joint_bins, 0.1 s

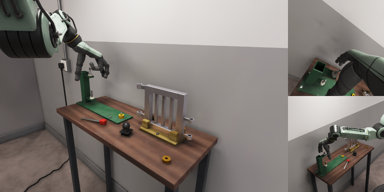R joints -52 27 78 -33 -87 64, 551 432 872, 1 3 -100, 97 -26 0, 114, tips 19 -11 148, 31 122 150, 8 123 150, -13 48 80. Torso joints 680. Camera 58 -261 1043, 76 57 -31, 61 -79 2

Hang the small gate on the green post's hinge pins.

131 123 139 129 124 122 203 128 131 128 128 126 128 128 128 128 128 128 128 128
